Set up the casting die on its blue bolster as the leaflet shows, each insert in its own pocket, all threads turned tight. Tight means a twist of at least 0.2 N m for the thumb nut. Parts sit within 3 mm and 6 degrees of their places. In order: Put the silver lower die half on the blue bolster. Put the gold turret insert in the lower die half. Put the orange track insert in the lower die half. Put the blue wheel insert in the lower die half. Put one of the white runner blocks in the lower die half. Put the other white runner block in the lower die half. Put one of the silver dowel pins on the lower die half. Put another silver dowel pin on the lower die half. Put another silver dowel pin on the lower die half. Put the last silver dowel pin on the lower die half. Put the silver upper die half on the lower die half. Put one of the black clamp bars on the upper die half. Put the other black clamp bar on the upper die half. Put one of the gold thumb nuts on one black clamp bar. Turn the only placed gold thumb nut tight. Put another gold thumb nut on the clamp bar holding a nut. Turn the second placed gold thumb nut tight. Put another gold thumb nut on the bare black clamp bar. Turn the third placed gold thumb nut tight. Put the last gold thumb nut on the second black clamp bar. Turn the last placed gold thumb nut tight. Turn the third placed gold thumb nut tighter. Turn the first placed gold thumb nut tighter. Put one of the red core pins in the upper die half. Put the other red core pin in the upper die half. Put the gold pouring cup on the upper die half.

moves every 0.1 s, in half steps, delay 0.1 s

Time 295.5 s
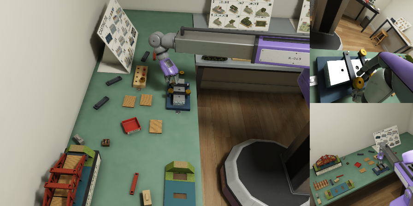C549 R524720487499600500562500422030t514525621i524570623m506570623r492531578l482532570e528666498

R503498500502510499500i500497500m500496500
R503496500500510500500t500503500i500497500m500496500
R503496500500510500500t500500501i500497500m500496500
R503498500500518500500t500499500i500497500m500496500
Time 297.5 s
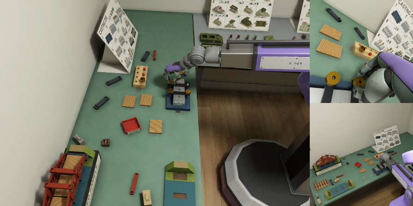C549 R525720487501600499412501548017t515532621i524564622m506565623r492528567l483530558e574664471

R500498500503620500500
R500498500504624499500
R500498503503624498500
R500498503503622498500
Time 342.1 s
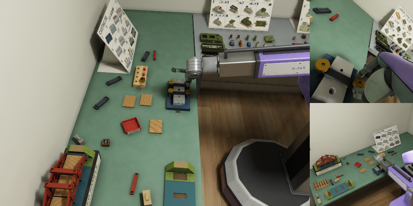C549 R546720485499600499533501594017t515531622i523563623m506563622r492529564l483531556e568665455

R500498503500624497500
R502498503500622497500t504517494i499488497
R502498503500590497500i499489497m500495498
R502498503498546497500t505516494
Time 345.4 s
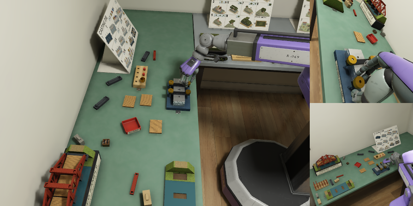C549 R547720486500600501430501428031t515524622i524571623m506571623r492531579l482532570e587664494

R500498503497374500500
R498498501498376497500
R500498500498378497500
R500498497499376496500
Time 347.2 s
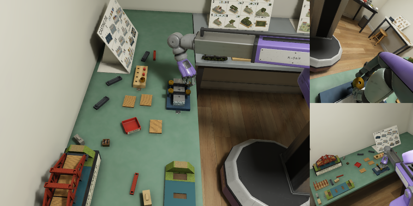C549 R546720485500600500558500418020t514529622i524564623m506565623r492531579l482532570e550665497

R501500502501582502500t502518494i498490498m500494497l501499496
R502500503500610500500t502514495i499491498m500495498r500499496l502499496
R501498502498620501500t503516495i498489498m500493498r500499496l502499496
R501498502498622501500t504518494i498488497r500499496l502500496
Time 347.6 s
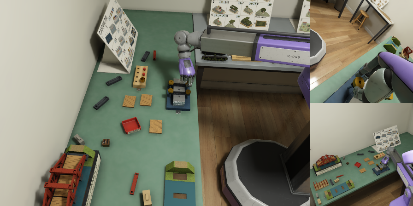C549 R546720486500600501515501401017t514531622i524564623m506564622r492530575l483531567e561665502

R501498502501624502500t504520493i497487497m500491497r500499496l501499496
R503498500501626502500t504519493m500492497r500499496l501499496
R503498500501624502500t503517493i498489497m500494497r500499496l500499496
R503500500501624502500t503516495i498490498m499495498r500499496
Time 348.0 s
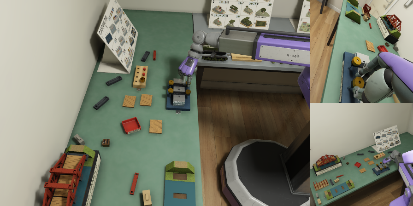C549 R546720486501600500437501422017t514531622i524563623m506563622r492529571l484530562e582665498

R503500500501622502500t503515495r500499496
R503498500502616503500i498490498r500500496l500501499
R503498500502608503500t503514495i499491498m500495498
R502500499503602500500r500500497l500501499
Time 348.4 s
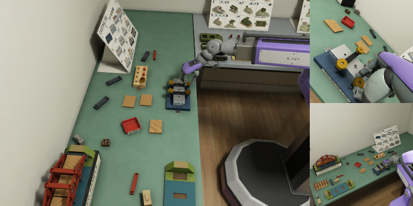C549 R546720486501600499400501493017t514531622i524563623m505563622r492528567l483530558e596664482

R502500499503596500500
R502498499503598500500i498490497r500500497
R502498499503606500500
R500498500504614499500
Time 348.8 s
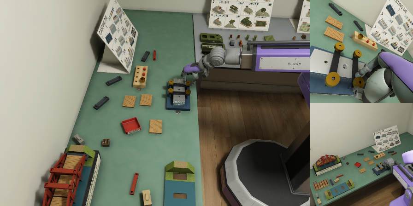C549 R547720485500600498418501557017t514532622i525564623m506563622r492528565l483531557e595664467

R498498501503620498500t504517494i497487497m500492497r499501498
R498498501503624498500t504519493i497486497
R498498501503624498500m500492497
R498498501503624498500
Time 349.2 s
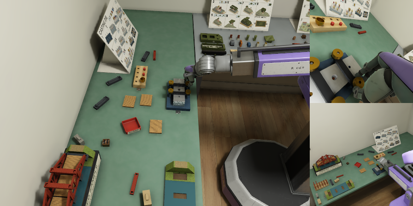C549 R546720485499600499472501596016t514531622i525563623m506563622r492529564l483531557e580664456

R500498500500622497500t504517494i497490498m500494498
R498498501500624497500t504515495i497491498m500495499
R501498502499624498500t504514496m500496499
R502498503499622498500t504513496i498492498
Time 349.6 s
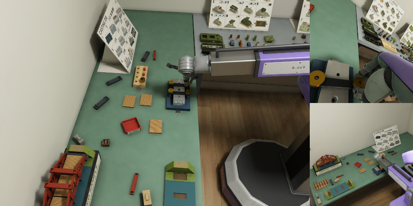C549 R546720486499600500561501579016t514531622i524563623m506563622r492529564l483531556e557665458

R504498502498590497500t504512496m500497498
R501498502499546496500t503512496i499493498m500498499
Rt503511496
Rt503510497i499494499m500499500
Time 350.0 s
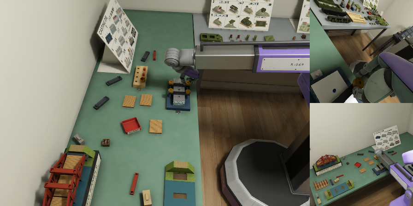C549 R546720486499600500595500530017t514530622i524563623m506563622r492529564l483531556e546665469

Rt503511497i499493499
Rt502507498i499496499r500500499
R503498500500494500500t501502500i500499500m500499500r500500499
R503498500500492500500t500499500i500501500m500501500r499500500l499500500
R501498502500490500500r499500500l499500500
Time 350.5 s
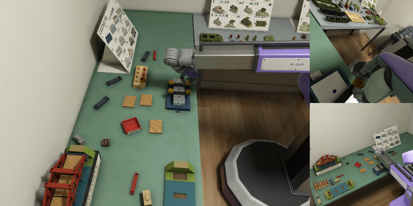C549 R546720486500600500595500530018t514530622i524563623m506563622r492529564l483531556e545666469

R501498502498476501500t500500499i500501500r500500499l501500500
R500500500498438501500t500499500i500501500m500502500r501500500l501500500
R499500498500402500500t500496500i500504500m500504500
R500498497502382499500t500495500i500508500m500507500r500500503l500501504
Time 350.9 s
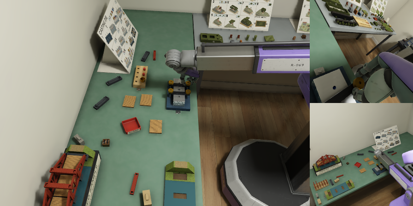C549 R546720486500600499587501549021t514528622i524564623m506565623r492529564l482531556e548665465

R502496499501378502500t501497500i499506500m501505500r500499506l500500508
R504498499501376502500i499503500m501502500r499501509l500501510
R504498499501374502500l500500506
R504498499501376502500l500500505
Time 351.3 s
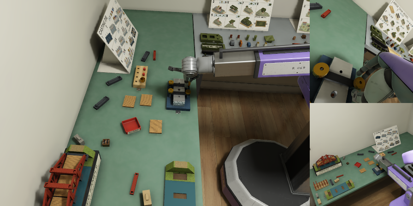C549 R546720485501600499525501597032t515524622i524571623m506571623r492528570l482531563e567665455

R504498502500378503500r500501503l500500504
R504498502500378503500r500501503l500501504
R504498502500382503500
R504498502500388503500r500501502l500501502
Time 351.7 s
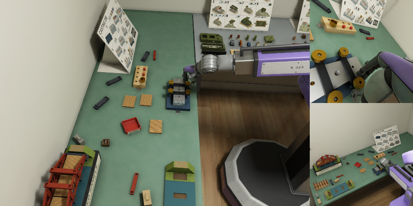C549 R546720485502600499454501589031t515524622i523571623m507570623r492530575l482531568e588664460

R502498503498396504500l500501502
R502496503498400504500
R501496504498398504500
R500496503498394504500
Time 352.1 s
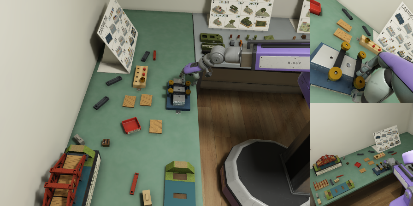C549 R547721485502600500406502534031t515524622i523571623m507570623r492531578l482532570e597664473

R498498504497386502500
R500498503498380501500
R500498503497376500500
R498498501497376500500
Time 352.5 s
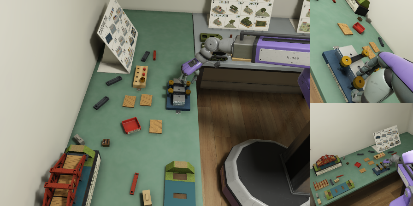C549 R547720486500600502411501453031t515524622i523571623m507570623r492531578l482532570e591664490

R498498501496374498500
R498496501496376498500
R498496501498376497500
R500498500498376497500
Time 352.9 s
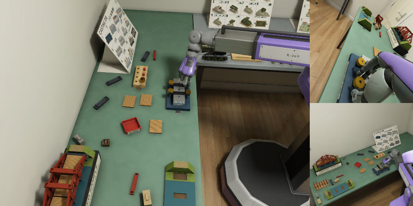C549 R546720486499600501475501403031t515524622i523571623m507570623r492531578l482532570e572665502

R502498499499376498500
R500498497499390498500
R500496497499432496500
R502496499499472496500
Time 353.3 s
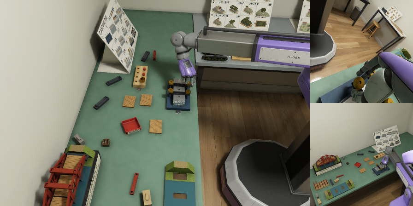C549 R546720486498600500553501415031t515524622i523571623m507570623r492531578l482532570e552665498

hold
hold
R500500500500504500500t500501500i500496500
R500500500500508500500t500504500i500493499m500496500
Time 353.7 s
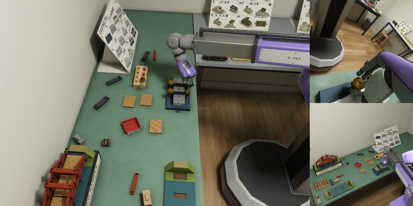C549 R546720485500600500563500422031t515524622i523571623m507570623r492531578l482532570e549666496

R503498500502510499500t500505500i500492499
R503498500500510500500t500505500m500496500
R502498499501510502500t500505500m500495500
R500498500501518502500t500499500i500502500
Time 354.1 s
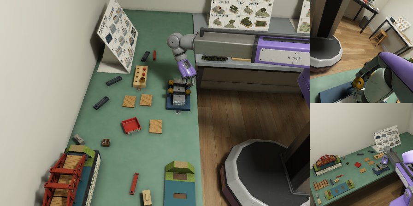C549 R546720485500600500559500419022t515528622i524564623m507567623r492531578l482532570e550666496

R501498502500552500500t501506498i500498500m500498499r500500499l501500499
R501500504500592500500t501513496i499494499m499496498r500499496l501499496
R501500504498618501500t502516494i499492498m499494497l502499496
R502498503500624503500t502515494i498490497m499493497r500499496l502499496
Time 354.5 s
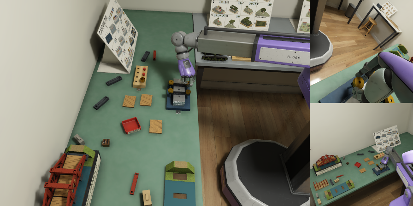C549 R546720486501600501530501405019t515531622i524565623m506565622r492531577l482532569e557666501

R503498500500624503500t502516494i498488497m500492497r500499496l502500496
R503498500500624503500t502517494r500499496l501499496
R502498499500624503500t502516494r500499496l501499496
R503498500501624502500t502517494r500499496l500499496
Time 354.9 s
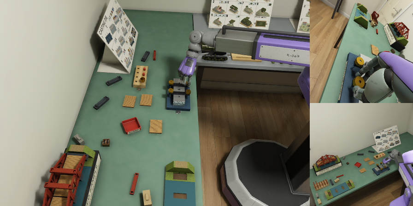C549 R546720486501600500449501414017t515532621i524564623m506563622r492530573l484531564e578665500

R502498499501622502500r500499496
R502498499501622502500r500499496l500500497
R502498499502614503500r500499496
R502498499502604503500
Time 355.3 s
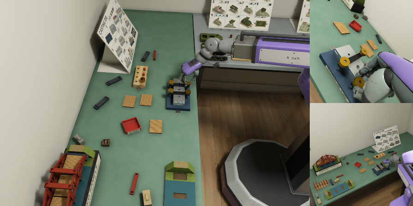C549 R546720486502600499402501480017t515532621i524564623m506563622r492528568l483530559e594664485

R502498499503600500500r500500497l500501499
R500498497503600500500
R499498498503602500500
R500498500503608500500t504517494i497488497r500501498
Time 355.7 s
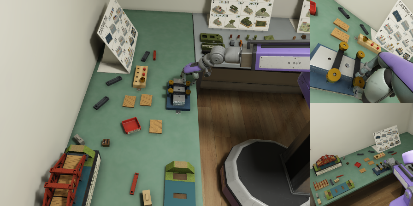C549 R547720485501600499411501546016t514532621i524564623m506563622r492528566l483531557e596664469

R498498501503618500500
R498498501504624499500
R498498501504624499500
R498498501502622499500
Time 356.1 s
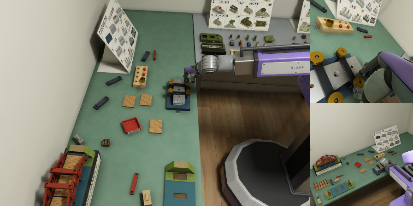C549 R546720485500600499469501595017t514532621i524564623m506563622r492529565l483531557e583664457

R498498501502622499500
R498498501500624497500
R498498501500624497500
R501498502499624498500
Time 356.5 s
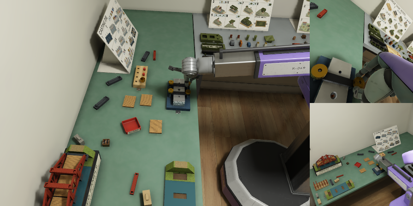C549 R546720485499600500548500587017t514532621i523564623m506563622r492529564l483531557e561665456

R502498503499616498500
R502498503498578497500
R502498503498534497500
R504498502499508498500
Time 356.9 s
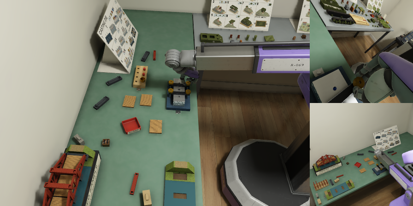C549 R546721485499600501594501533017t514532621i523564623m506563622r492529564l483531557e546666468

hold
Rm500494498r499500498l501500500
R501498502500498500500t502509497i499494499m500497499r500500499
R502498503500494500500t500501500i500501500m500501500r501500500l499500500
R502498503500492500500t500499500r500500501l500500501
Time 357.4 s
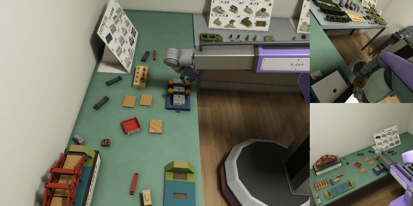C549 R546721486500600500595500530017t514531622i523564623m506563622r492529564l483531556e545666469

R502498503500490500500i500501500m500501500
R500498500500466500500t500500499i500501500m500501500
R499498498500426500500t501500500i500502500m500501500
R500498497500392500500t501496500i500505500m500504500
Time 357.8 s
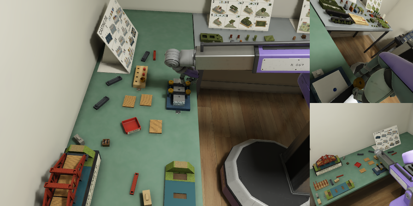C549 R546720486500600500592500540021t514529622i524565623m506565622r492529565l483531557e547666467

R502498499500378500500t501495500m500505500r500501506l500501504
R503498500502376499500t500496500m501505500r499501507l500500508
R504498499501374502500m501502500r499501505l500501510
R504498499501374502500r499502507l500501508
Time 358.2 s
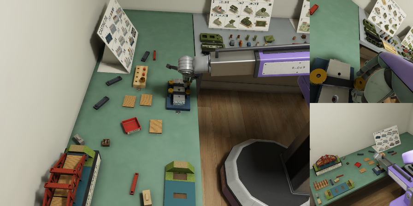C549 R546720486501600499540500592030t515525622i524570623m506570622r492529570l483532561e563665456

R504498499501374502500r500501504
R503498500501378502500r500501503l500500504
R504498499500378503500r500500502l500500503
R504498502498384504500
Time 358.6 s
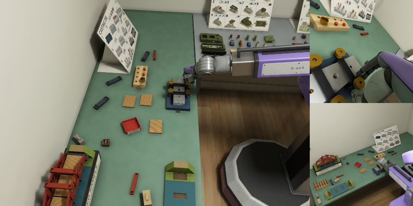C549 R546721485502600500457501590031t515524622i524570623m507571622r492531577l482532568e585664458

R504498502498390504500
R502498503500398503500
R501498504498400501500
R501496504498398501500
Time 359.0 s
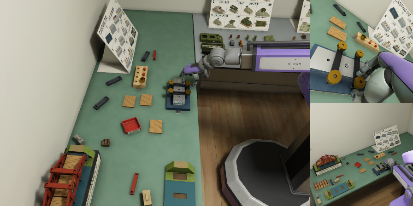C549 R547721485502600501407501538031t515524622i524570623m507571622r491531578l482532570e596664470

R498496504497392502500
R500496503497386502500
R500498503496378501500
R498498501496376501500
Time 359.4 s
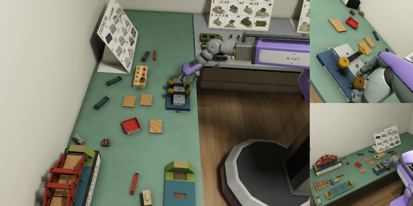C549 R547721486501600502406502467031t515524622i524570623m507571622r491531578l482532570e593664487

R498498501496374501500
R498498501497376500500
R500498503498376497500
R498498501498376497500
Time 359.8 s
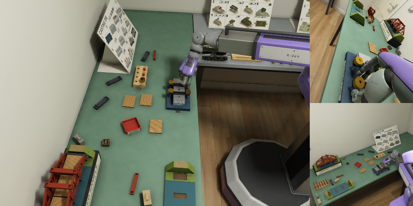C549 R546721486499600502461501408031t515524622i524570623m507571622r491531578l482532570e576665500

R500498500498374497500
R500496497499376496500
R502496496499400496500
R500496497500444497500
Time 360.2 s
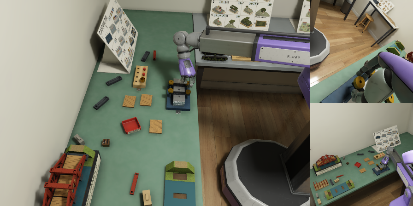C549 R546721486499600501542501409031t515524622i524570623m507571622r491531578l482532570e554666499

hold
hold
R502498499499500498500
hold
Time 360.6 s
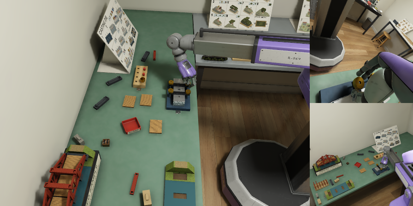C549 R546720486500600501563501422031t515524622i524570623m507571622r491531578l482532570e549666495

hold
R501498502500504500500t500502500i500497500m500499500
R501498502500508500500t500505500i500494500m500496500
R503498500500510500500i500494500
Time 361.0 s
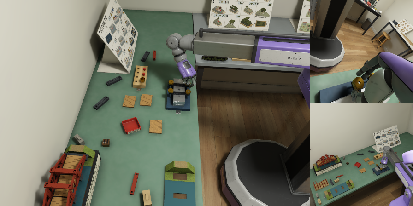C549 R546720485500600500563500422030t515524622i524569623m507570622r491531578l482532570e549666495

R503498500500510500500t500504500i500495499m500496500
R503498500498510501500t500501500m500496500
R501498502498518501500t500499500i500499500m500496500
R501498502501552502500t501503499m499500500
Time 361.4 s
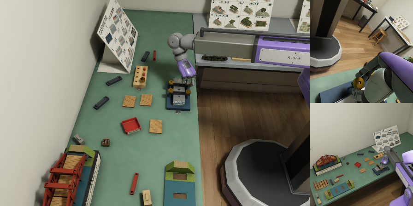C549 R546720486500600500557500418022t515528622i524564623m507566622r491531578l482532570e550666497

R500498503501592502500t501508498i499497500m499498499r500500497l501500499
R501498504500616500500t501511497i499494499m500496498r500499496l501499496
R502498503498624501500t501511497i499493498m500495498r500499496l502499496
R503498500498622501500t501511496i499491498m500494498r500499496l502499496
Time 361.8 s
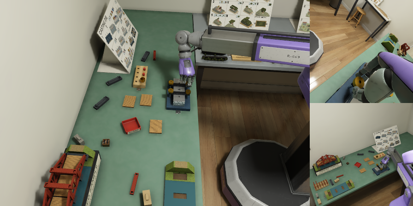C549 R546720486501600501509501400019t515531621i524565623m506565622r491531577l482532568e562666502

R503498500500624503500t502513495i498490497m500493497r500499496l502500496
R502498499501624502500t502515494i498489497m500492497r500499496l501499496
R503498500501624502500t502517494i498489497m500492497r500499496l501499496
R503498500501624502500r500499496l500500497
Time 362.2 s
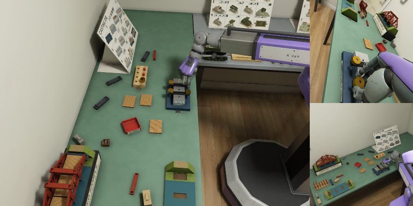C549 R546721486501600500433501426017t515532621i524564623m506564622r492530573l484531563e583665497

R503498500502624503500r500499496
R502498499502614503500r500499496l500500498
R502498499502606503500t503517494i497489497r500499496l500500498
R500498500501600502500
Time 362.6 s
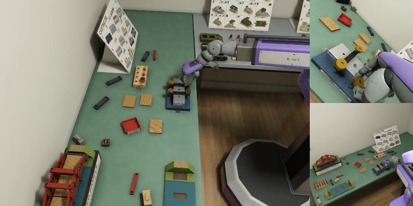C549 R547721486501600499401501489017t515532621i525564623m506564622r492529569l484530560e596664481

R500498500503598500500r500500497l500501499
R500498500503600500500
R500498500503608500500
R498498501503618500500r500501497
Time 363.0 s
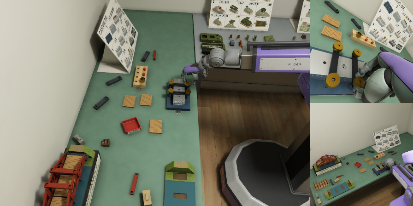C549 R547721485500600498421501561017t515532621i524564623m506564622r492528566l483531557e594664466

R498498501503622498500
R498498501503624498500
R498498501503624498500
R498498501502624499500
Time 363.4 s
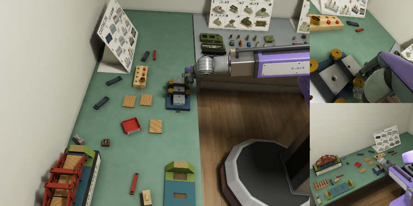C549 R546721485499600499478501598017t515532621i524564623m506564622r492529564l483531557e578665455

R500498503500624497500
R500498503500624497500
R502498503500624497500
R502498503499616498500
